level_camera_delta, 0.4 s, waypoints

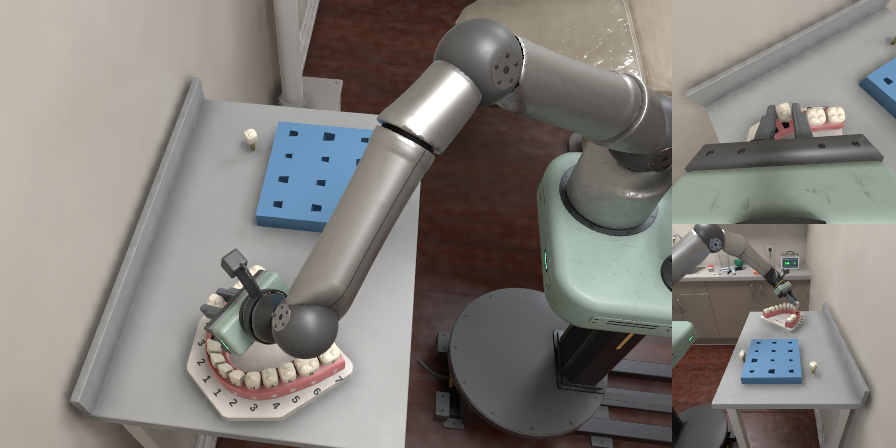R -173 788 408, -61 64 46, 60 0 80, 22. Base. Camera 904, 0 82 57, 100 0 0

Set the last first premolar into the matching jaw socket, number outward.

R500512499500500500496 B500500500
